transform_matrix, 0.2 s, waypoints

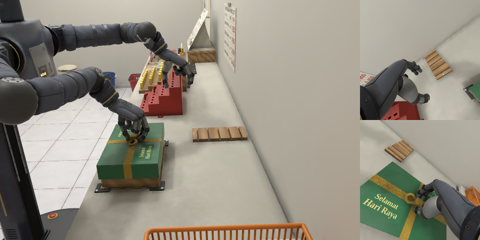R 444 -172 99, -1 1 -100, 100 1 -1, 20, tips 15 29 124, 23 63 125, 6 64 125, -10 42 56, -22 42 51. L 579 78 191, 0 -1 -100, -100 0 0, 66, tips 15 -6 124, 24 -87 125, 6 -87 126, -10 -41 66, -21 -39 60. Base. Camera 629 -1097 535, -4 92 -38, 100 2 -4
right matrix: -0.007 1.000 -0.014 0.444 1.000 0.007 0.005 -0.172 0.005 -0.014 -1.000 0.099; gripper: 0.020; thumb: 0.015 0.029 0.124; index: 0.023 0.063 0.125; middle: 0.006 0.064 0.125; ring: -0.010 0.042 0.056; little: -0.022 0.042 0.051
left matrix: 0.004 -1.000 -0.003 0.579 -1.000 -0.004 -0.006 0.078 0.006 0.003 -1.000 0.191; gripper: 0.066; thumb: 0.015 -0.006 0.124; index: 0.024 -0.087 0.125; middle: 0.006 -0.087 0.126; ring: -0.010 -0.041 0.066; little: -0.021 -0.039 0.060
base: 0.000 0.000 0.000

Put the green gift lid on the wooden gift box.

right matrix: -0.007 1.000 -0.013 0.444 1.000 0.008 0.006 -0.172 0.006 -0.013 -1.000 0.099; gripper: 0.005; thumb: 0.016 0.040 0.122; index: 0.023 0.057 0.124; middle: 0.006 0.060 0.124; little: -0.021 0.042 0.051
left matrix: 0.004 -1.000 -0.003 0.580 -1.000 -0.004 -0.006 0.078 0.006 0.003 -1.000 0.192; middle: 0.006 -0.087 0.125
